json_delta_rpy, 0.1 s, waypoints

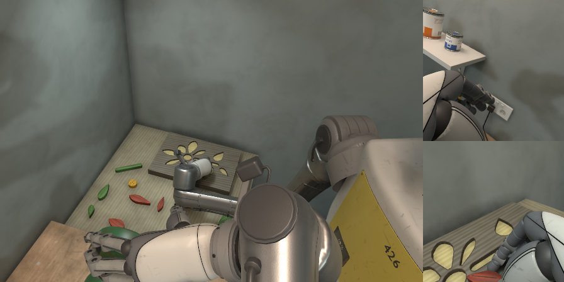R 344 -659 44, 22 -66 -72, -95 -30 -1, 11, tips 15 31 134, 17 67 136, 7 48 68, -11 46 60. L 512 -24 629, 34 -72 -60, -91 -42 0, 104, tips 9 10 133, 25 -112 135, 6 -113 135, -11 -113 131. Camera 475 233 1039, -15 -71 -69, -99 13 9

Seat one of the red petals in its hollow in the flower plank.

{"right": {"position": {"x": 0.3, "y": -0.4, "z": 0.3}, "rotation": {"roll": -0.2, "pitch": -0.1, "yaw": 0.0}, "thumb": {"thumb_x": 0.1, "thumb_y": -0.3, "thumb_z": -0.2}, "index": {"index_x": 0.0, "index_y": 0.6, "index_z": -0.3}, "middle": {"middle_x": -0.1, "middle_y": -1.0, "middle_z": 1.4}, "ring": {"ring_x": 0.0, "ring_y": -0.8, "ring_z": 0.6}}, "left": {"position": {"x": 0.2, "y": -0.3, "z": -0.2}, "rotation": {"roll": 0.0, "pitch": -0.1, "yaw": 0.0}}}
